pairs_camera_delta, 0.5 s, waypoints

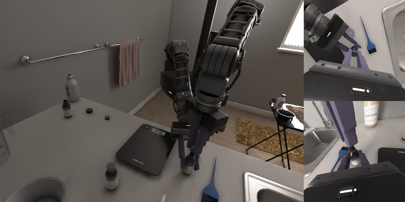R 121 207 511, -5 82 -57, -100 -8 -2, 32. L 128 139 481, -8 87 49, 46 46 -75, 21. Camera 456, 8 -87 -48

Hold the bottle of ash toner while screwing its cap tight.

R: position x=+0 y=+0 z=+0 grip=-32 | L: position x=+0 y=+8 z=+5 rotation rx=-0.3 ry=-0.2 rz=+0.3 grip=-20
